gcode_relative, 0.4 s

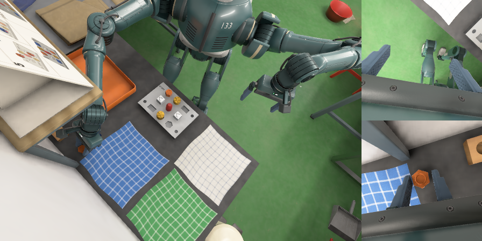R 706 -288 34, 44 -23 -87, -46 -89 0, 37. L 356 270 237, 0 0 -100, 0 -100 0, 110. Base. Camera 769 13 800, -39 2 -92, -33 93 16

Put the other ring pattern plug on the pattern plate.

T1 G91 G1 X1.2 Y-0.5 Z-2.6 A0.0 B0.0 C0.0 S0.4
